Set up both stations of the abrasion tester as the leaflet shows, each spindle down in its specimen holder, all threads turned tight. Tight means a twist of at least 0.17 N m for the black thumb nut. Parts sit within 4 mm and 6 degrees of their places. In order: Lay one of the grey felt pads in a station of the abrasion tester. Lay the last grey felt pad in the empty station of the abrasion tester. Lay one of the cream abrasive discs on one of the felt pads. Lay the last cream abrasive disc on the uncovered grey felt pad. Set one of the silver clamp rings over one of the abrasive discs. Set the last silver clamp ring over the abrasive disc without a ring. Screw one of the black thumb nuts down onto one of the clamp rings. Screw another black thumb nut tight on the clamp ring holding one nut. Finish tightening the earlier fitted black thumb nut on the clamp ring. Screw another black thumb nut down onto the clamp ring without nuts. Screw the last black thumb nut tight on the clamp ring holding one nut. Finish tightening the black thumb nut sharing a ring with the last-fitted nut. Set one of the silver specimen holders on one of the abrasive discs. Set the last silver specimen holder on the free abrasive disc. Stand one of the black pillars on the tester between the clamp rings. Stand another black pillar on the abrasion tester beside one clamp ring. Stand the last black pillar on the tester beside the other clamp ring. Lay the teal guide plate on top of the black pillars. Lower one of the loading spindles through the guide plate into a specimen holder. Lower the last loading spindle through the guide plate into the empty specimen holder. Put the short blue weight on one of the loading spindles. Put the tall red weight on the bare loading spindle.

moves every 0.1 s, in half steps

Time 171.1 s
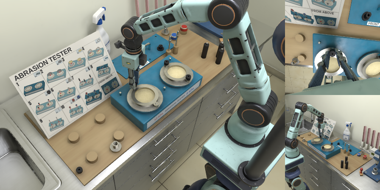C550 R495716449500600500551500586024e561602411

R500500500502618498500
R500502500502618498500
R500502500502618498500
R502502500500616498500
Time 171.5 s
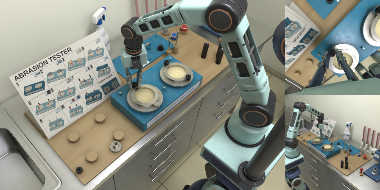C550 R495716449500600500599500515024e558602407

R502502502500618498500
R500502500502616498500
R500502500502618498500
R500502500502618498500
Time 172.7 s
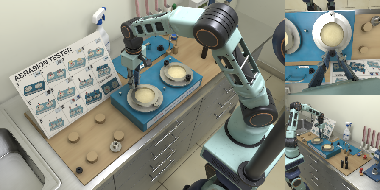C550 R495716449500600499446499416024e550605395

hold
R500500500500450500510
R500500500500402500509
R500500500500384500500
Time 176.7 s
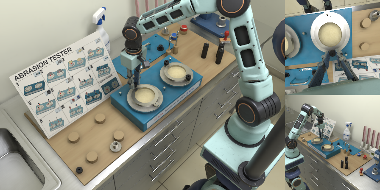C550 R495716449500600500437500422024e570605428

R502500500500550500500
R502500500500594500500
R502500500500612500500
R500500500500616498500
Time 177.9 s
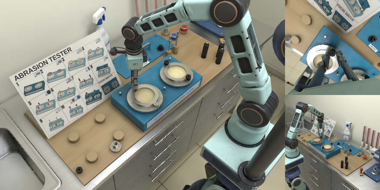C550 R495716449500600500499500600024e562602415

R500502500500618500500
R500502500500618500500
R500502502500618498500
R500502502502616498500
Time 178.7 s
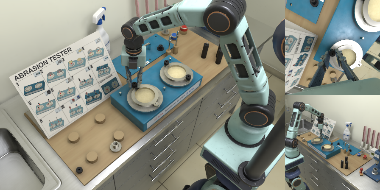C550 R495716449500600500598500482024e557602406

R502502502502618498500
R502502502502618498500
R502502502502618498500
R502502502500618498500
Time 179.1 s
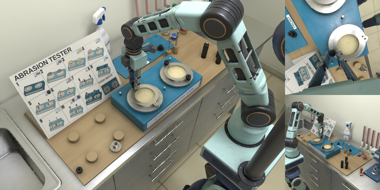C550 R495716449499600500549500413024e554603401

R502502502500618498500
R502502502500618498500
R502502500500618498500
R502502500500610498500
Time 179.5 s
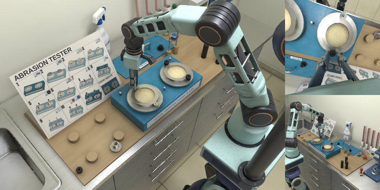C550 R495716449499600500464499407024e551604397

R502502500500568498500
R502500500500526498500
hold
hold
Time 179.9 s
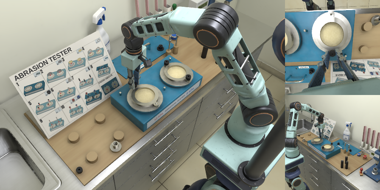C550 R495716449499600500445499416024e550605395

R502502500500450498510
R502502500500400498509
R502502500500382500500
R498498500500382502500
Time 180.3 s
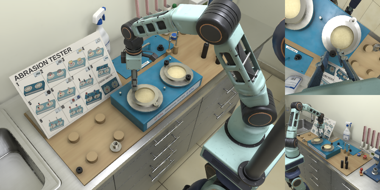C550 R495716450500600500511500401033e552604398

R500498500498382500500
R500500500498382500500
R500500500500382500500
R500500500500382502500
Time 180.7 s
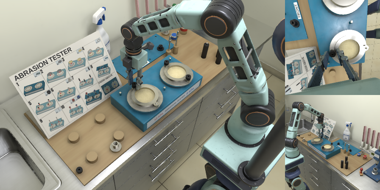C550 R495716449500600500584500446033e555603403

R500500500498382502500
R500500500498384500500
R500500500500384500500
R500500500500382500500
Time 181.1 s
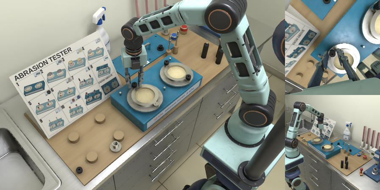C550 R495716450500600501595500530033e558602408

R500500500498382500500
R500500500498382500500
R500500500498384500500
R500500500500382502500
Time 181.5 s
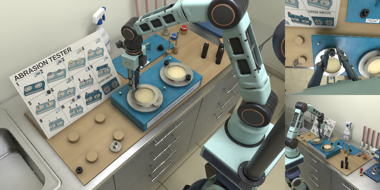C550 R495716449500600500537500593033e561602412

R500500500500382502500
R502500500498382500500
R502500500498382500500e507502516
R500500500500382500500
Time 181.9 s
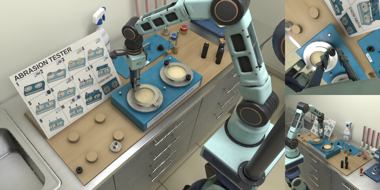C550 R495716450500600500451500587033e563602416

R500500500500384500500
R500500500498384500500
R500500502498382502500
R500500500500382502500
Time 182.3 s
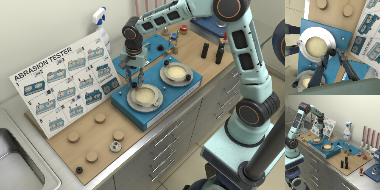C550 R495716450500600500402500518033e566603421

R500500500500384502500
R500500500500384500500
R500500500500382500500
R500500500498392500500
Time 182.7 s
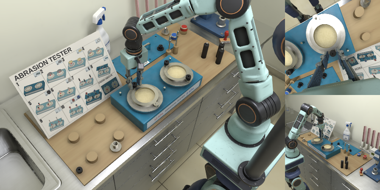C550 R495716450500600500423500436033e569604426

R500500500498430500500
hold
hold
hold
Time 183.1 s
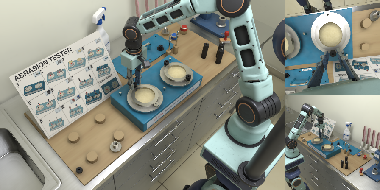C550 R495716450500600500437500422033e570605429

R500500500500500500485
hold
hold
hold
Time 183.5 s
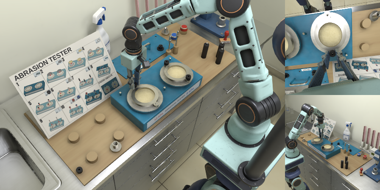C550 R495716449500600500438500422023e570605429

R502500502500508500500
R502500502502550500493
R502500502502594500504
R502500502502614498500
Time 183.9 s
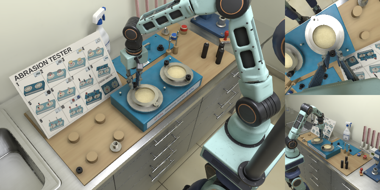C550 R495716449499600500409499458023e569604426

R502500502502618498500
R502500502502620498500
R502500502502620498500
R502500502500620498500
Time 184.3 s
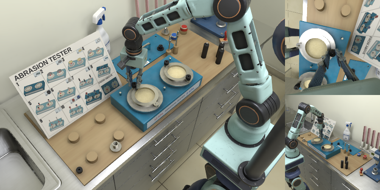C550 R495716449499600500410500544023e566603421

R502500502500618498500
R502500502502618498500
R502500502502618498500
R502500500502618498500
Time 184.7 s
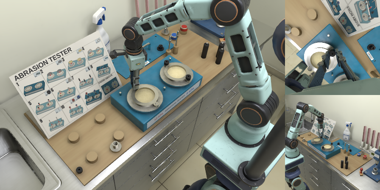C550 R495716449500600500477500597023e563602416

R502500500500616498500
R502500502500616498500
R500500502500620498500
R500500502502618498500
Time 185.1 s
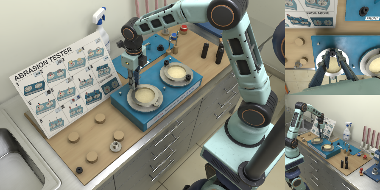C550 R495716449500600500561500579023e560602412

R500500502502616498500
R502500502502616500500
R502502502502618498500
R502502502502618498500
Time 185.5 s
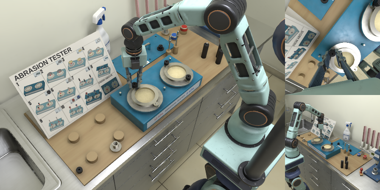C550 R495716449500600499600501504023e558602407

R502502502502618498500
R502502502502618498500
R502502502502618498500
R502502502502618496500
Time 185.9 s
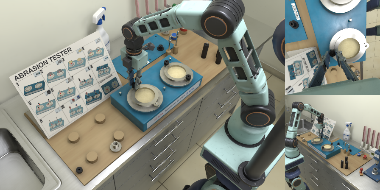C550 R495716449499600500566501425023e555602403

R502502502500618496500
R502502502500618498500
R502500502502618498500
R502500502502618498500
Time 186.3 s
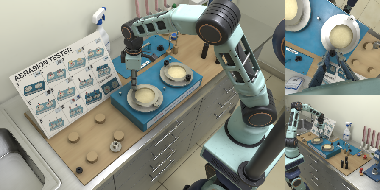C550 R495716449500600500484499401022e551604398

R502500500502608498500
R502500500502568498500
R502500500500524498500
hold
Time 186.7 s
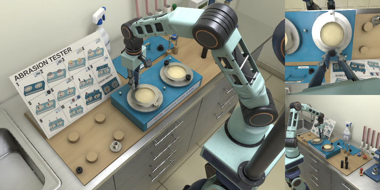C550 R495716449500600500446499416022e549605395

hold
R502500500500500500517
hold
hold
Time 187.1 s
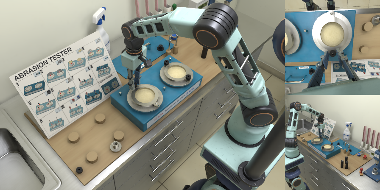C550 R495716450500600500445499416037e549605395

hold
hold
hold
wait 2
R498478498500488500500
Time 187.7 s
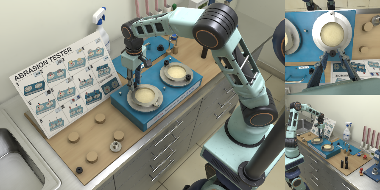C550 R495716449500600500447500415040e549605395

R493456488500470498500
R478450461500444498500
R463462436498422498500
R455484424498408496500
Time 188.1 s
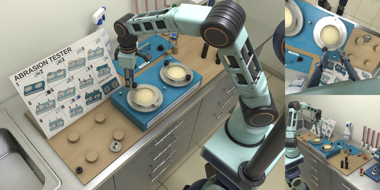C550 R489707440501600500491500400040e553602393

R455504424500404496500
R457514430500404496500
R461516434500402498500
R463518438500402498500
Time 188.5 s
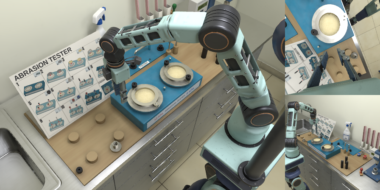C550 R480710424504600503560500420040e551603390

R464518440500402498500
R466516443500404498500
R466516443502402500500
R466516445502404500500
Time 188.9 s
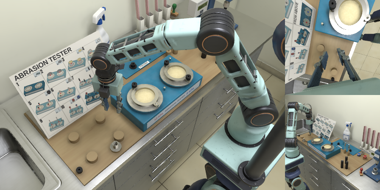C550 R473713412501600507598500482040e549605389

R466516445502404500500
R464516444502402502500
R466514445502402502500
R466514443502402502500
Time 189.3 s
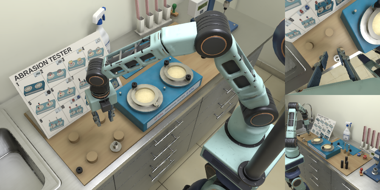C550 R465716399495600508585500552040e546606389

R466516443502402502500
R464518440500402502500
R462518440500404504500
R461518436500402504500
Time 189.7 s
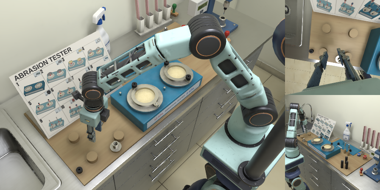C550 R457720386489599504528500596040e543609390

R461518432500402504500
R457520426498402504500
R455522426498406504500
R455528424496414504500
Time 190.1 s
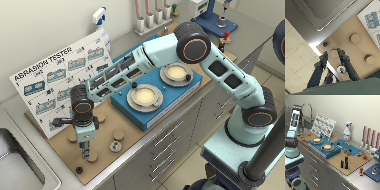C550 R448725370487599494457500590040e535617393

R461532432496426504500
R476532457498452502500
R489530480500476502500
R498518494500490502500
